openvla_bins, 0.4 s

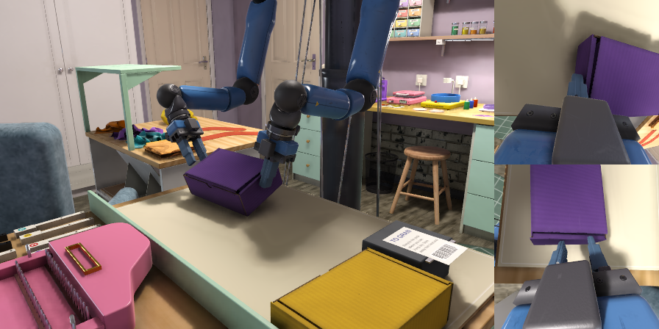R -144 -15 1156, 42 87 -25, -64 9 -76, 42. L 47 44 996, -24 91 35, -72 -40 56, 0. Base. Camera 423, -3 -96 -29

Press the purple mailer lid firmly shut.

137 146 149 81 123 154 113 136 135 145 80 122 155 0 128 128 128
